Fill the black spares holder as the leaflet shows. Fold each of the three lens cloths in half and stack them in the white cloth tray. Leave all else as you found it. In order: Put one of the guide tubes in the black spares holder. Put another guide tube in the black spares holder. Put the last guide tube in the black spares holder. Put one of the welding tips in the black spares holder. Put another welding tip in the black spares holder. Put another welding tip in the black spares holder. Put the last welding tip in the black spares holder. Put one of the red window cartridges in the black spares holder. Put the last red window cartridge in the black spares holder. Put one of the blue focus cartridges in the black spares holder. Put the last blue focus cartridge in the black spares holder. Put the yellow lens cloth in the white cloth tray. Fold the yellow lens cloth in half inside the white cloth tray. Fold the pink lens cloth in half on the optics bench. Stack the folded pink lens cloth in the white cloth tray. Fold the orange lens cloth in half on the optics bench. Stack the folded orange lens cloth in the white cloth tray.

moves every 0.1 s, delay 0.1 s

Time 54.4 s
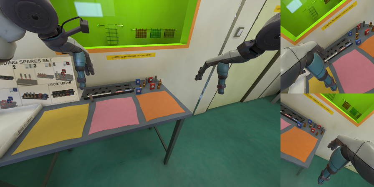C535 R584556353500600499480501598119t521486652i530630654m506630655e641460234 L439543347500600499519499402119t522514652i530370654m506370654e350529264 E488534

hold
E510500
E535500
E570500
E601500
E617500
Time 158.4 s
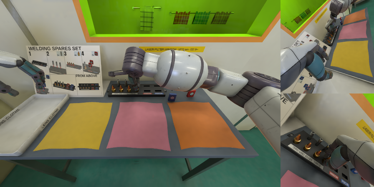C541 R491587368511599510494491599005t521544653i530568654m505570654e600553315 L387554325500600500424500436050t521477653i530407655m505407654e324532210 E500540

R500500500
hold
hold
hold
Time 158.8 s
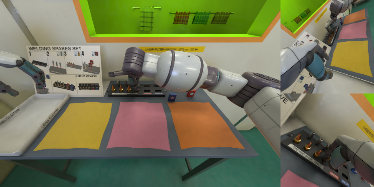C541 R491587368511599510494490599005t521543653i530568654m505570654e600553315 L387554325500600500424500436050t521477653i530407655m505407654e324532210 E500540

hold
hold
Rt499509497i500496498m501495498
Rt500504499i500498499m500498499
Rt500499500i500501500m499500500
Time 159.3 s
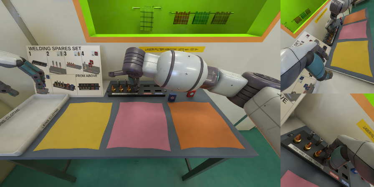C541 R491587368511599510494491599005t521543653i530568654m506570654e600553315 L387554325500600500424500436050t521477653i530407655m505407654e324532210 E500540

Rm500501500
Rt500499500i500501500
Ri500501500m501501500
Rt500498500i500502500m500502500
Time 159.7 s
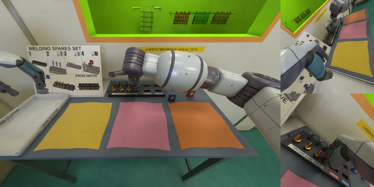C541 R491587368511599510494491599008t521542653i530569654m505571654e600553315 L387554325500600500424500436050t521477653i530407655m505407654e324532210 E500540

Rt500494500i500508500m500507500
Rt500493500i499511500m500508500
Rt500496500i499507500m500505500
Rt501500500
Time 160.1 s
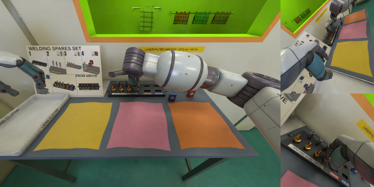C541 R491587368511599510494491599020t521537653i530576654m505577654e600553315 L387554325500600500424500436050t521477653i530407655m505407654e324532210 E500540

Rt500502500
hold
Rt500501500
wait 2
R500496500t500497500i500503500m500503500
R500491500t500496500i500504500m500504500
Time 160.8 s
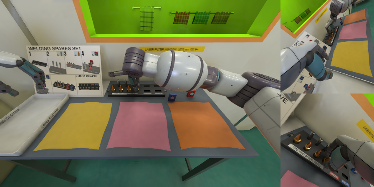C541 R491587368511599510494491599022t521537653i529579654m505579654e600553315 L387554325500600500424500436050t521477653i530407655m505407654e324532210 E500540

R500484500
R501479499
R502471500
R506466501e505481500
